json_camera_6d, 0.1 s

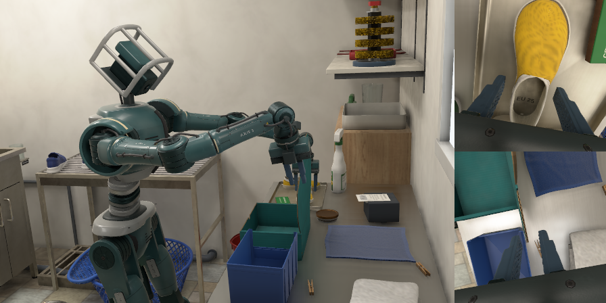R 203 80 1445, 27 86 42, 95 -16 -28, 25. L 334 156 2131, 4 97 25, -97 -1 23, 68. Base. Camera 1598, -6 -97 -24
{"right": {"position": [0.203, 0.080, 1.445], "rotation": [0.178, -0.478, 0.860, 0.945, -0.160, -0.284], "gripper": 0.025}, "left": {"position": [0.334, 0.156, 2.131], "rotation": [-0.224, 0.251, -0.941, -0.973, -0.014, 0.228], "gripper": 0.068}, "base": [0.000, 0.000, 0.000]}

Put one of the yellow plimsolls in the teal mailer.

{"right": {"position": [0.202, 0.080, 1.446], "rotation": [0.177, -0.478, 0.860, 0.945, -0.161, -0.284], "gripper": 0.025}, "left": {"position": [0.334, 0.160, 2.133], "rotation": [-0.225, 0.252, -0.941, -0.973, -0.013, 0.230], "gripper": 0.068}, "base": [0.000, 0.000, 0.000]}
